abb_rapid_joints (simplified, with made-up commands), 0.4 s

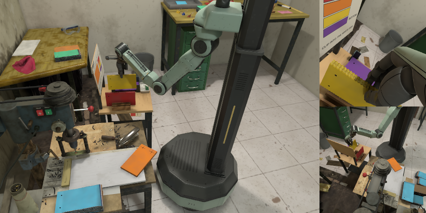R joints 18 29 95 -25 -103 42, 641 -247 680, -4 10 -99, 34 -93 -11, 7, tips 19 43 148, 31 69 150, 8 70 150, -13 52 67. Torso joints 379. Base. Camera 60 1142 1561, 16 -77 -62, -97 -23 3
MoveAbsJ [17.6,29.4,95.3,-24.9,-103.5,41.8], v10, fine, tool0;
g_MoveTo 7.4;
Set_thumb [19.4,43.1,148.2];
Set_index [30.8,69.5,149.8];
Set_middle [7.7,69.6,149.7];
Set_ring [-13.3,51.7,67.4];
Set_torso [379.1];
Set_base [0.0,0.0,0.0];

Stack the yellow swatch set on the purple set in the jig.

MoveAbsJ [26.7,44.4,74.0,-16.5,-107.0,36.2], v300, fine, tool0;
g_MoveTo 0.0;
Set_thumb [21.6,64.2,140.2];
Set_index [28.9,58.5,145.8];
Set_middle [6.8,58.6,144.6];
Set_ring [-13.3,52.0,67.5];
Set_base [0.1,0.0,0.0];
